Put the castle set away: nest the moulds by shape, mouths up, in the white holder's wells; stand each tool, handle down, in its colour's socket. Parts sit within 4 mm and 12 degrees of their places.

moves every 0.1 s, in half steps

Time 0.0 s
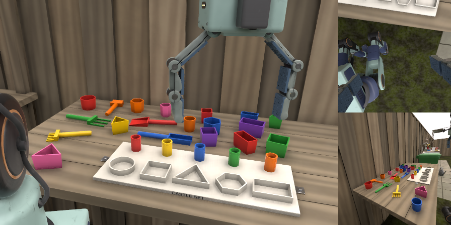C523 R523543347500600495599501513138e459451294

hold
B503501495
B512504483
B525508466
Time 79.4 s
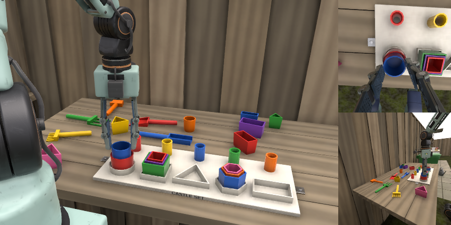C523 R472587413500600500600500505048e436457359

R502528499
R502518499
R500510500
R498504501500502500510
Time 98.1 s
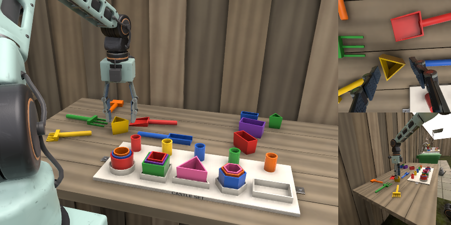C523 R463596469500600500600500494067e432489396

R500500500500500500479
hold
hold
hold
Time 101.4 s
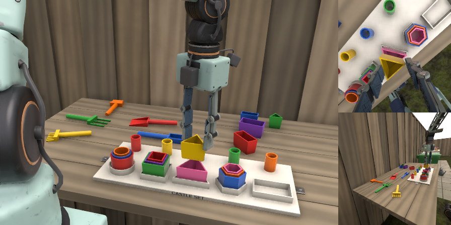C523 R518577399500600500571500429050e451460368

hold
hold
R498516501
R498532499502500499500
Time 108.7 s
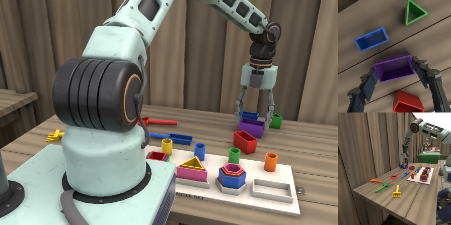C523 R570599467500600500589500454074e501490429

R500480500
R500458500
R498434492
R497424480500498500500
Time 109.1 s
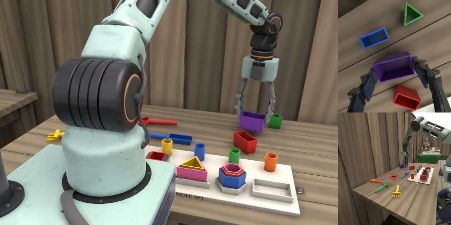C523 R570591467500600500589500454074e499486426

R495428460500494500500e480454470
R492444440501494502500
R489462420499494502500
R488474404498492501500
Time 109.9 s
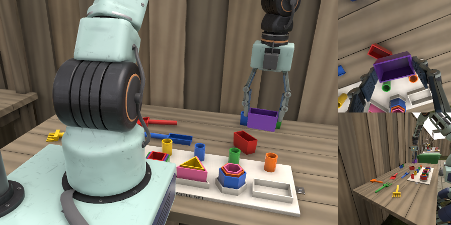C523 R566577431500600501593500464074e493464405

R486500396500492500500
R488500395498492501500
R488500395498492501500
R487502398498492501500
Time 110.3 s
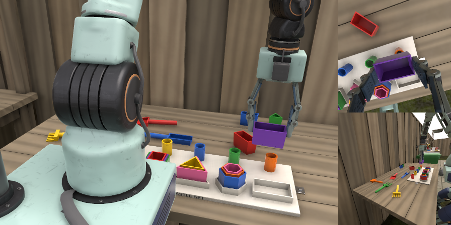C523 R563577412500600501595500469074e491457393

R487504400498492501500
R489510412
R493518436498498501500
R496520462
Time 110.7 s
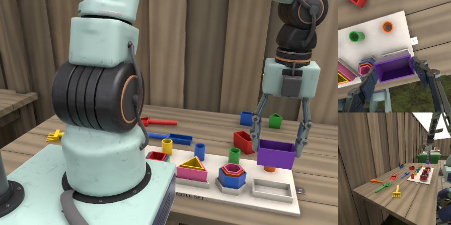C523 R561579390500600501596500474074e492454383

R498514484
hold
hold
hold
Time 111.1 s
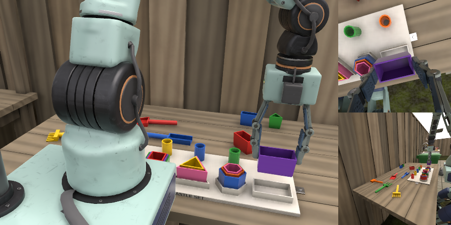C523 R560581388500600500596500474074e493454384

R502518499e511508518
R504536499e523516531
R506546498e529520531
R504548499
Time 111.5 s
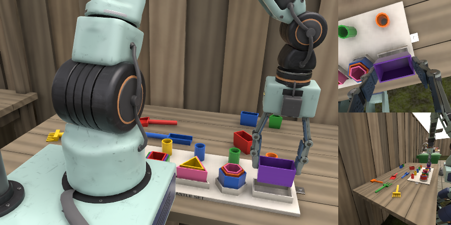C523 R561587388500600500596500474074e497457389

R502544499502500499500
R500536500
R500526500
R500518500
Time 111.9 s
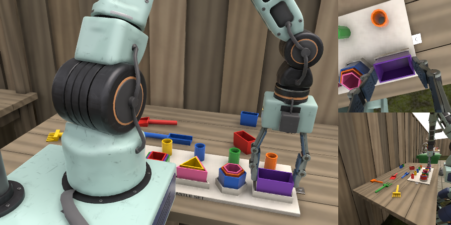C523 R561596388500600501596500474074e502460392

hold
R500502500500500500510
hold
R500500500
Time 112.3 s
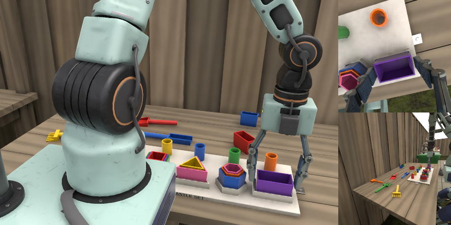C523 R561597388500600501596500474084e503461393

hold
hold
hold
R500480500
R501458502
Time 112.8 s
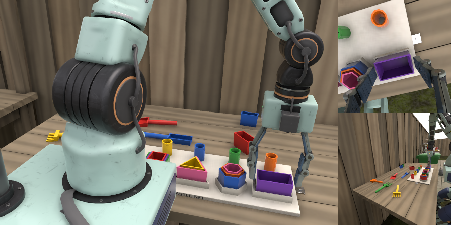C523 R561595388500600501596500474084e502460392

R498450515500506500500
R498456530500514500500
R499470550498524501500
R498484563499532502500e478510535
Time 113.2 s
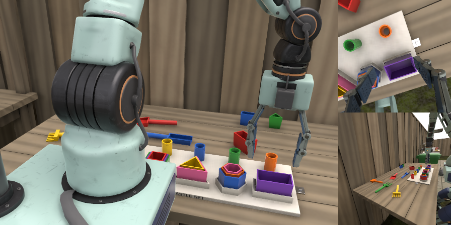C523 R561586394500600501593500464084e495457390

R497494571501536502500e481516545
R497498573500536500500
R498500575500536500500
R497500573500536500500
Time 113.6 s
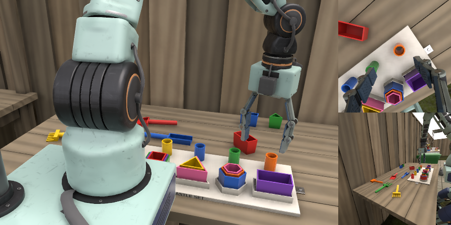C523 R560585412500600500578500437084e491461400

R497500571500536500500
R497500571500536500500
R497500573500538500500
R497500573502536499500
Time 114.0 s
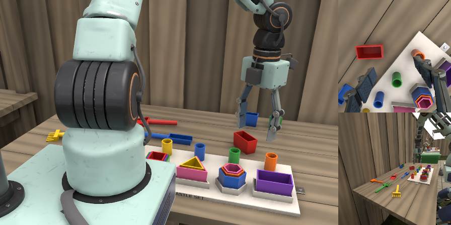C523 R559585427500600499558500418084e488466409

R497504573502534499500e485532543
R498510569500530500500
R498518554500518500500
R497522536502508499500
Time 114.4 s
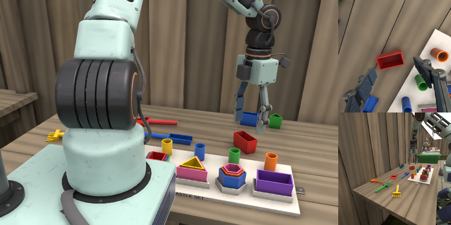C523 R559588441500600499542499409084e486473418

R500514516
hold
R500500500
hold
R500502500
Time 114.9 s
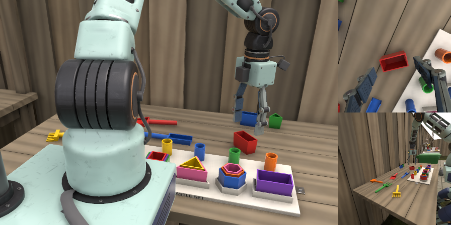C523 R559589442500600500542500409084e486474420

R498512501
R496524501
R496528501
R498526501
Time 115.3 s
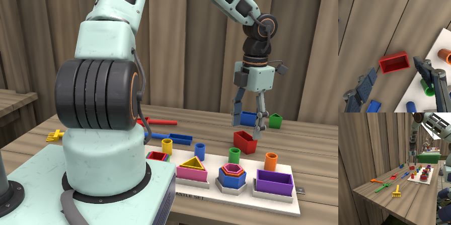C523 R558593442500600500542500409084e487476421

R498520501
R498514501
R500508500
hold
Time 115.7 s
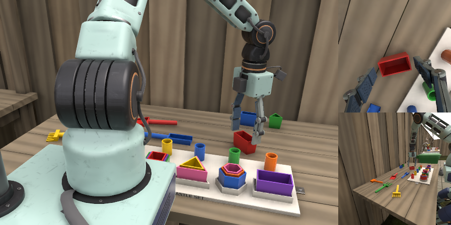C523 R558596443500600500542500409084e487477422

hold
R500500500500500500478
hold
hold
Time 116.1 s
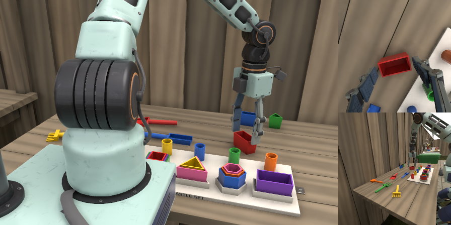C523 R558596443500600500542500409073e487477422

hold
hold
hold
R500480500500500500495
R501456498500498500500
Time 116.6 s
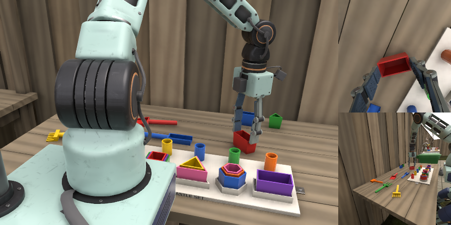C523 R558595443500600500542500409066e487477421

R502436491500490500500e485474475
R500428484501482502500e485466467
R501432466501474502500
R503446449500468500500
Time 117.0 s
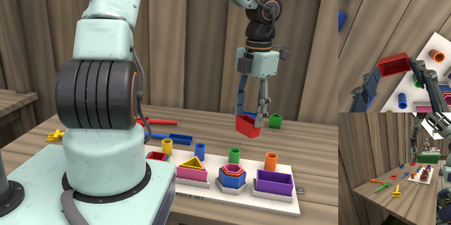C523 R558582440500600501550501414066e484469414

R504462437500466500500
R505474428498466501500
R504486422498464501500
R503494420498464501500
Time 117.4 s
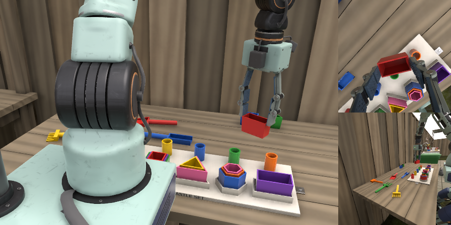C523 R559574423500600501573500432066e486461401

R505498420500464500500
R505500420500464500500e509480456
R503500418498464501500
R503500420498464501500
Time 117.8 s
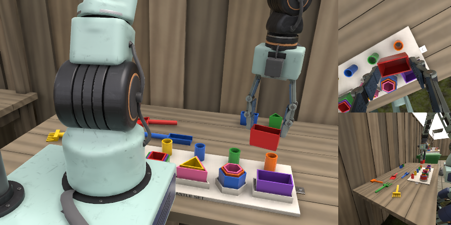C523 R560574406500600501589501455066e488456391

R505504420500468500500
R504510422499472498500
R503518443498482499500
R503520464
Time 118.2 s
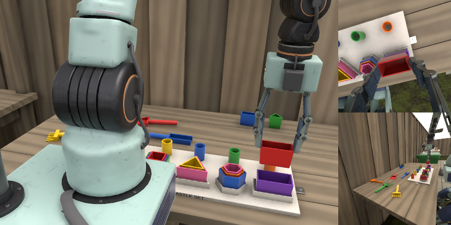C523 R561576390500600501596500474066e491453383

R502514483498498501500
hold
hold
R501500502
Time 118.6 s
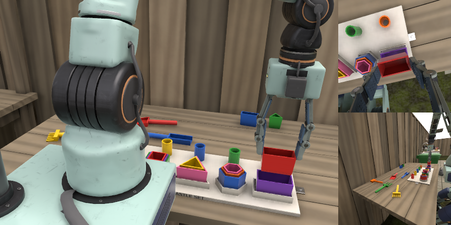C523 R561578387500600500597500475066e492454383

hold
hold
R500516500502502499500
R499532498
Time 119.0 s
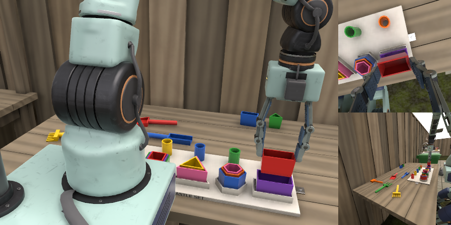C523 R561580388500600500596500474066e492454384

R499540498
R500540500
R500540500
R500538500
